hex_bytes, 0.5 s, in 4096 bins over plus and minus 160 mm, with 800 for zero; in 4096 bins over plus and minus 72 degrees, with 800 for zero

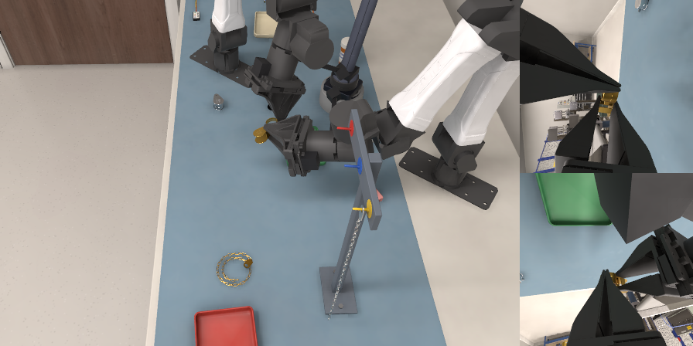R 57 702 715, -27 91 -32, 44 -18 -88, 1. L 33 710 685, -93 27 25, 25 96 -12, 17. Camera 1624, 1 78 63, 100 -2 0

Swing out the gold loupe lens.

80D8997F28FA7F698FFFF8017FF7FE8007E27FFE7F
